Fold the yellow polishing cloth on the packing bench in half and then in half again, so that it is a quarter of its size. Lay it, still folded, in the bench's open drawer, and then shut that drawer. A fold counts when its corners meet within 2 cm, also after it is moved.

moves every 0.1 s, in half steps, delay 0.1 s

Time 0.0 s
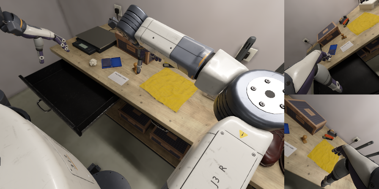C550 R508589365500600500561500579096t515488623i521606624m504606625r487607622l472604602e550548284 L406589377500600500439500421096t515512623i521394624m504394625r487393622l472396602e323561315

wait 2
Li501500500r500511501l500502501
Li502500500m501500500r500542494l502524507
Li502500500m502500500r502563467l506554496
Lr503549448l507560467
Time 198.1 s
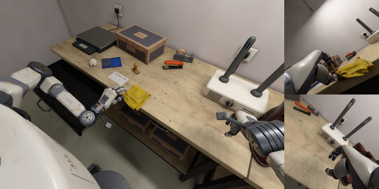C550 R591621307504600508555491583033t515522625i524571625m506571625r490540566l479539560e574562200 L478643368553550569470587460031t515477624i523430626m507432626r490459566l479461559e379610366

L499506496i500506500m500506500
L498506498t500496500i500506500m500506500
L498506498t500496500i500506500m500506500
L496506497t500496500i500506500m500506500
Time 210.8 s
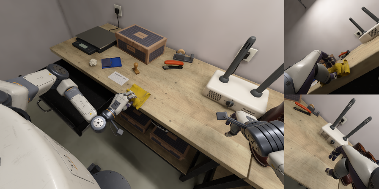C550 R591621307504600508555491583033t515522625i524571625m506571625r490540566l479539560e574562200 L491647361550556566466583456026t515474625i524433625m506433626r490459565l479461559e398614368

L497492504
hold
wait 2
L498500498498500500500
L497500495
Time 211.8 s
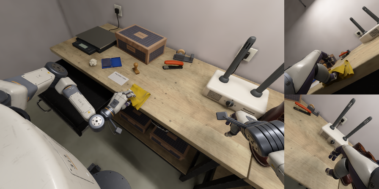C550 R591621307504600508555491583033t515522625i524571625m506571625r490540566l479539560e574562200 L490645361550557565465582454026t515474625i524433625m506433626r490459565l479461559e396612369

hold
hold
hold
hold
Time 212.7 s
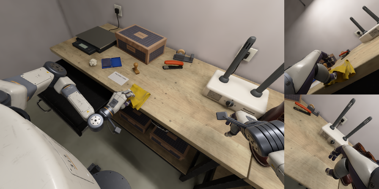C550 R591621307504600508555491583033t515522625i524571625m506571625r490540566l479539560e574562200 L489645361549558564465581454026t515474625i524433625m506433626r490459565l479461559e395611369

L497500518495500503500
L494498519495500503500
L494500519493500505500
L495500517493500505500
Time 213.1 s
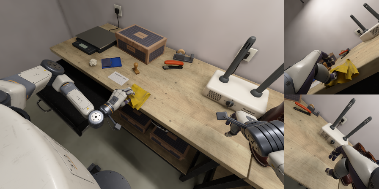C550 R591621307504600508555491583033t515522625i524571625m506571625r490540566l479539560e574562200 L488644364548561563463579451026t515474625i524433625m506433626r490459565l479461559e393609370

L495500515495500503500
hold
hold
hold
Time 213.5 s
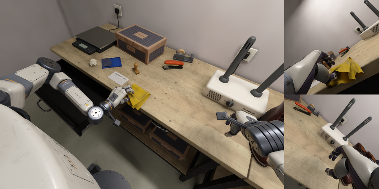C550 R591621307504600508555491583033t515522625i524571625m506571625r490540566l479539560e574562200 L488645367547564561461577449026t515474625i524433625m506433626r490459565l479461559e390607370

L499500506500500502500
L498500510497500504500
L498500514495500505500e495482507
L496500513493500507500
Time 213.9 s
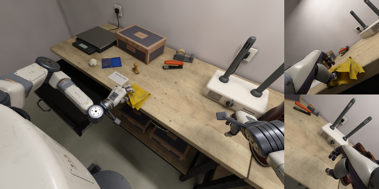C550 R591621307504600508555491583033t515522625i524571625m506571625r490540566l479539560e574562200 L487645368546566560460575448026t515474625i524433625m506433626r490459565l479461559e390606371

L495498515493500507500
L496500513493500505500
L496500509495500503500
hold
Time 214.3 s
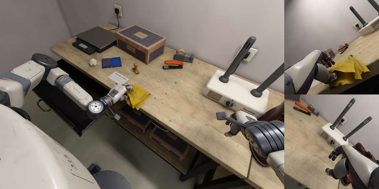C550 R591621307504600508555491583033t515522625i524571625m506571625r490540566l479539560e574562200 L486645371543570556457571444026t515474625i524433625m506433626r490459565l479461559e388602372

hold
hold
L498500498t500495500i500505500m500506500
L497502495
L497504493t500495500i500505500m500506500
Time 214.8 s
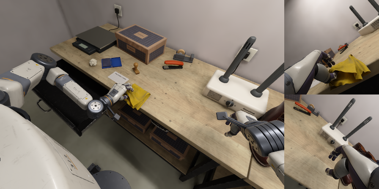C550 R591621307504600508555491583033t515522625i524571625m506571625r490540566l479539560e574562200 L486645371543571556457571444020t515471625i524435626m506436626r490459565l479461559e387602372

L497504493t500495500i500505500m500506500
L497504493t500495500i500505500m500506500
L495504493t500495500i500506500m500506500
L496504491t500495500i500506500m500506500
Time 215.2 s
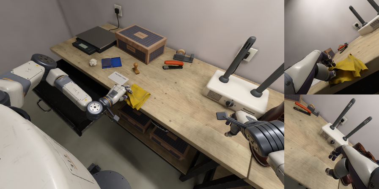C550 R591621307504600508555491583033t515522625i524571625m506571625r490540566l479539560e574562200 L485646370543571556457571444007t515465625i524442626m506444626r490459565l479461559e387603371

L495504493t500495500i500506500m500506500
L497504493t499495500i500506500m500506500
L497504495t499494500i500506499m500505499
Lt499493499i499506498
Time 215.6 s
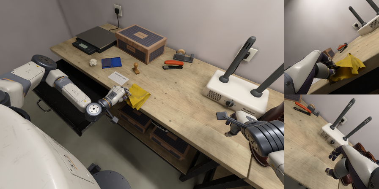C550 R591621307504600508555491583033t515522625i524571625m506571625r490540566l479539560e574562200 L484647368543571556457571444000t515461625i524449626m506449627r490459565l479461559e387604371

Lt500494498i499502499
Lt500491497i498504499m499507497r500500499l500500499
Lt500486495i498507498m499509496r500500497l501500497
hold
Li498506498r500500497l501499497
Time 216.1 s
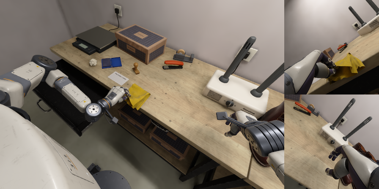C550 R591621307504600508555491583033t515522625i524571625m506571625r490540566l479539560e574562200 L484647368543571556457571444000t515461626i524450626m507449627r490459564l479461558e387604371

Lr500500497l501499497
hold
L498500498t501485495r500499497l500500498
L497502493l500500498
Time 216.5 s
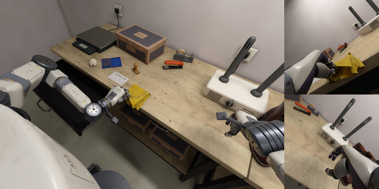C550 R591621307504600508555491583033t515522625i524571625m506571625r490540566l479539560e574562200 L484647368543571556457571444000t515462626i524451625m507450627r490460560l479460555e387604371

L495504493r500499497l500500498
L495504495l500499498
L497504495r500499498
Ll500499499
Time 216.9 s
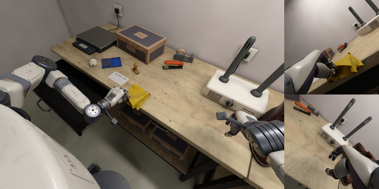C550 R591621307504600508555491583033t515522625i524571625m506571625r490540566l479539560e574562200 L483647367543571556457571444000t515462626i524451625m507450627r490458557l479460552e386605371

Lr499499499l500499499
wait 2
L496502497500500498500
L494502497
L493502495
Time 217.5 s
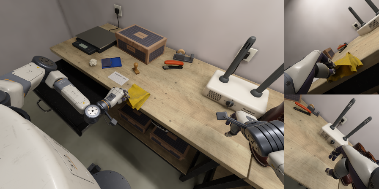C550 R591621307504600508555491583033t515522625i524571625m506571625r490540566l479539560e574562200 L483648366543571556457571444000t515462626i524451625m507450627r490457556l478458551e386605370

L493500495
L493502493
L493502495
hold
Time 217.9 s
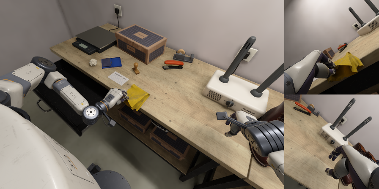C550 R591621307504600508555491583033t515522625i524571625m506571625r490540566l479539560e574562200 L482648365543570556457571444000t515462626i524451625m507450627r490457556l478458551e385606370

L498500500
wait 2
L500498500t501489496i499502499m499505497r500500501l500500501
L502498500500500502500t500504499i501489502m500490499r500500503l501501503
L504496503t500520499i502475501m500478500r500502508l501502507e505492505
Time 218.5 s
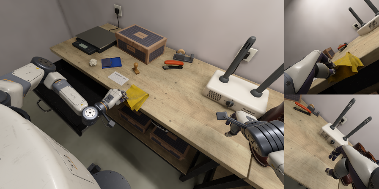C550 R591621307504600508555491583033t515522625i524571625m506571625r490540566l479539560e574562200 L481648365543570556457571444000t515462625i524451625m507450627r490458557l478458551e385606370

L504496503t500526499i501470500m500475499r500501506l500501504e505492505
L500496500i500480499m499482499r500501503
L495496495i498489498m500488499r500500502l500500502
L485496483
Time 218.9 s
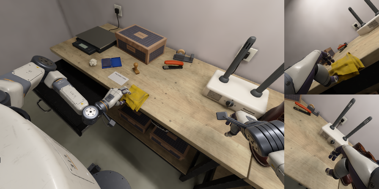C550 R591621307504600508555491583033t515522625i524571625m506571625r490540566l479539560e574562200 L481647365543571556457571444048t515486624i525422626m506423625r490459563l478460556e386605370

L476496473m500497500r500500502
L474500473502500498500i500499500l501500501
L479502480505500495500r500501501
L486506485507500493500
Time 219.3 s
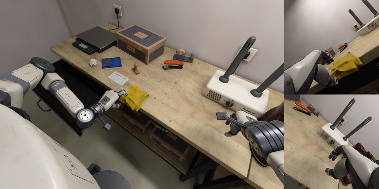C550 R591621307504600508555491583033t515522625i524571625m506571625r490540566l479539560e574562200 L477647360543570557457572445054t515488624i523419625m506419625r490459565l478460559e384606369

L491508492507500493500l500501501e503510496
L494510497507500493500e509508497
L498510500509500496500e505510497
L498512502509500496500e503510496
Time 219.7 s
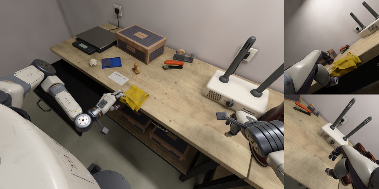C550 R591621307504600508555491583033t515522625i524571625m506571625r490540566l479539560e574562200 L475648359547564561461577449054t515488624i523419625m506419625r490460566l478461560e383608368

L498510502507500495500
L500508502507500493500
L500508500507500493500
L500506502507500495500
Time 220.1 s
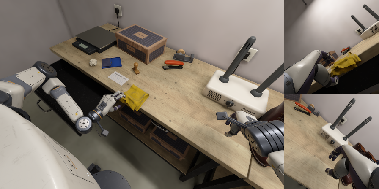C550 R591621307504600508555491583033t515522625i524571625m506571625r490540566l479539560e574562200 L475650359549559564464581453054t515488624i523419625m506419625r490460566l478461560e384610368

L502504502
hold
hold
hold
L505508505505500497500t500505500i500495500m500495500
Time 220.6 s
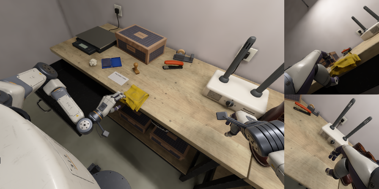C550 R591621307504600508555491583033t515522625i524571625m506571625r490540566l479539560e574562200 L475651359550557566466583455054t515488624i523419625m506419625r490460566l478461560e385612367

L512516512507500493500
L517518519507500493500i500496500m500496500
L518512522507500495500
L518506524505500497500
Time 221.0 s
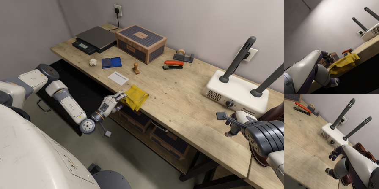C550 R591621307504600508555491583033t515522625i524571625m506571625r490540566l479539560e574562200 L477653362552552568468585459063t515492624i524414625m506414625r490460566l478461560e386613367

L518502524
L520500524e513492506
L518498522e513490508
L513488517
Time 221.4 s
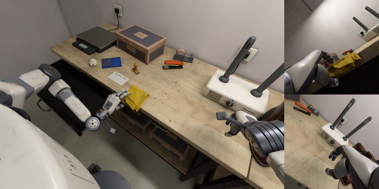C550 R591621307504600508555491583033t515522625i524571625m506571625r490540566l479539560e574562200 L481654367553550569470587460064t515493624i524414625m506414625r490460566l478461560e389613367

L507478507
L502470502
L500468500
L498470500
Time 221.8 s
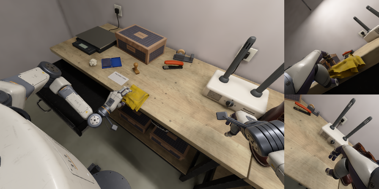C550 R591621307504600508555491583033t515522625i524571625m506571625r490540566l479539560e574562200 L483650369553550569470587460064t515493624i524414625m506414625r490460566l478461560e389611368

L500474500
L500482500
hold
hold
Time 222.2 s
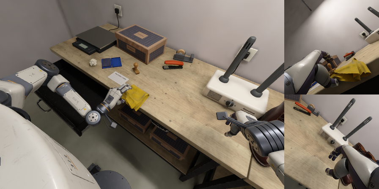C550 R591621307504600508555491583033t515522625i524571625m506571625r490540566l479539560e574562200 L483644369553550569470587460064t515493624i524414625m506414625r490460566l478461560e387609369

hold
L500502500t500493500i500505500m500505500
hold
L498504498i500505500m500505500
L498506498t500496500i500505500m500505500
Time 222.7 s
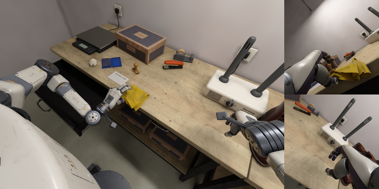C550 R591621307504600508555491583033t515522625i524571625m506571625r490540566l479539560e574562200 L483644369553550569470587460054t515487624i524418625m506418625r490460566l478461560e387609369

L498506498t500496500i500505500m500505500e506500501
L498506498t500496500i500505500m500505500
L498504498t500496500i500505500m500505500
L499506496t500497500i500505500m500505500
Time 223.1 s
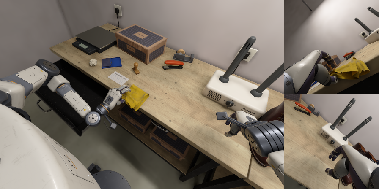C550 R591621307504600508555491583033t515522625i524571625m506571625r490540566l479539560e574562200 L483646369553550569470587460043t515483624i524424625m506424625r490460566l478461560e388609369

L499506496t500497500i500505500m500505500
L498506498t500497500i500505500m500505500
L498504498t500496500i500505500m500505500
L498504498t500496500i500505500m500505500
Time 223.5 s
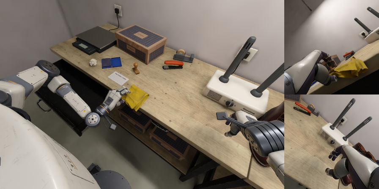C550 R591621307504600508555491583033t515522625i524571625m506571625r490540566l479539560e574562200 L482647368553550569470587460033t515479624i524431625m506431625r490460566l478461560e388610369

L496506497t500496500i500505500m500505500
L496506497t500496500i500505500m500505500
L498506498t500496500i500505500m500505500
L498504498t500496500i500505500m500505500
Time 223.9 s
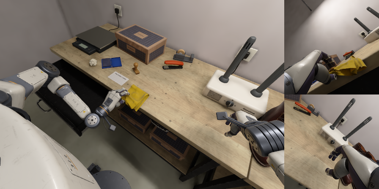C550 R591621307504600508555491583033t515522625i524571625m506571625r490540566l479539560e574562200 L482648367553550569470587460022t515474624i524437626m506437625r490460566l478461560e388610369

L498504498t500496500i500505500m500505500
L498504498t500496500i500506500m500505500
L498504498t500495500i500506500m500506500
L498506498t500495500i500506500m500506500
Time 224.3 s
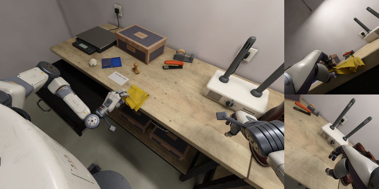C550 R591621307504600508555491583033t515522625i524571625m506571625r490540566l479539560e574562200 L481649367553550569470587460011t515469624i524444626m506444626r490460566l478461560e388611368

L498506498t500495500i500506499m500506499
L498506498t500495500i500506499m500506500
L498504498t500495500i500505499m500505500
L498504498t500494500
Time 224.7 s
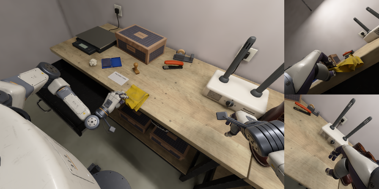C550 R591621307504600508555491583033t515522625i524571625m506571625r490540566l479539560e574562200 L481650366553550569470587460000t515465625i524450626m506450626r490460566l478461560e388612368

Lt500492499
Lt501492498i499503499m500504498
Lt501488496i498506498m499507497r500499498l501499498
Lt501486495i497507497m499508496r500500497
Lm499507496r500500497l501499497
Lr500500497
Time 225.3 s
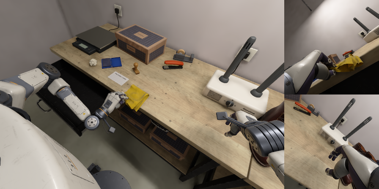C550 R591621307504600508555491583033t515522625i524571625m506571625r490540566l479539560e574562200 L481650366553550569470587460000t515465625i525452625m507451627r490460564l479460558e388612368

Lr500500497l501500498
L500492500497500504500r500500497l500500498
L500476500494500513500l500500498
L502462502490500523500r500499497l500500498e491460517
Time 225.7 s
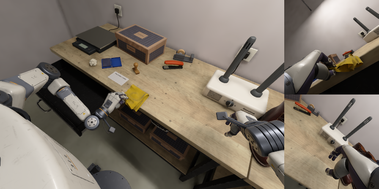C550 R591621307504600508555491583033t515522625i524571625m506571625r490540566l479539560e574562200 L481650366552551568469586460000t515464625i524452625m507451626r490460561l479460555e387612368

L504458503486502530500i498506498l500499498e493450519
L508456503484502534500r500499498l500499498e494448519
L510458502482502533500r500499498l500499498e501450518
L511458504482502533500
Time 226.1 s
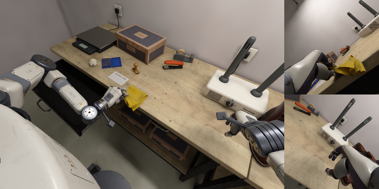C550 R591621307504600508555491583033t515522625i524571625m506571625r490540566l479539560e574562200 L481642366541566563453574452000t515465625i524452625m507451626r490459558l478459552e386602371

L513458506481502535500r500499499l500499499
L513458506481502535500r500498499
L515460507483502536500
L513464506484502534500
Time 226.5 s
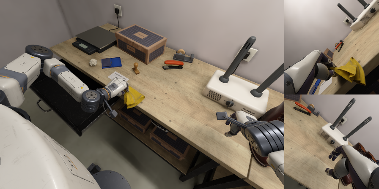C550 R591621307504600508555491583033t515522625i524571625m506571625r490540566l479539560e574562200 L483634367523582553436553445000t514465625i524452625m507451626r490458556l478458551e388592375

L513466506484500532500e532452512
L508476503488500522500e523462508
L504488501494500511500
hold
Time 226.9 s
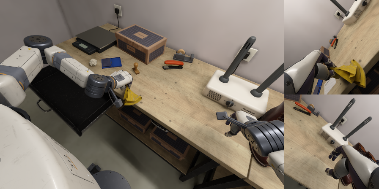C550 R591621307504600508555491583033t515522625i524571625m506571625r490540566l479539560e574562200 L485627368505590544426533441000t514465625i524453625m507451626r490457556l478458551e394582377

hold
hold
hold
L498486498500504502500
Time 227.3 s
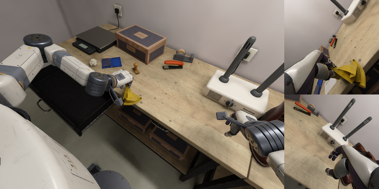C550 R591621307504600508555491583033t515522625i524571625m506571625r490540566l479539560e574562200 L485627368504590543426531441000t514465625i524453625m507451626r490457556l478458551e394582378

L497470495499506504500
L493460493499508506500
L490458488501510506500
L487462481501510506500
